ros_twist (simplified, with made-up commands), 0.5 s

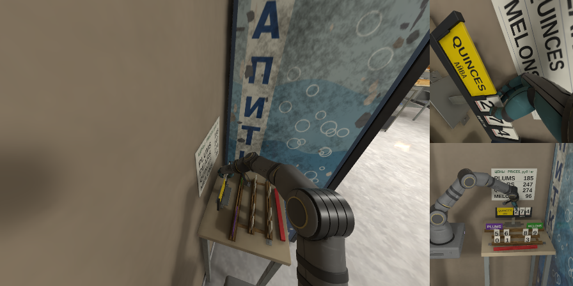R 537 277 139, 35 7 -93, -7 100 5, 19, tips 12 23 104, 18 56 106, 3 56 106. Base. Camera 25 184 709, 79 23 -57, 28 -96 0

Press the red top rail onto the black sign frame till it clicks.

twist: {linear: {x: -0.033, y: -0.133, z: 0.047}, angular: {x: 0.01, y: 0.09, z: 0.00}}
gripper: {position: 0.028}
thumb: {thumb_x: 0.000, thumb_y: 0.000, thumb_z: 0.000}
index: {index_x: 0.000, index_y: 0.000, index_z: 0.000}
middle: {middle_x: 0.000, middle_y: 0.000, middle_z: 0.000}
cmd_vel: {linear: {x: 0.000, y: 0.000}, angular: {z: 0.000}}
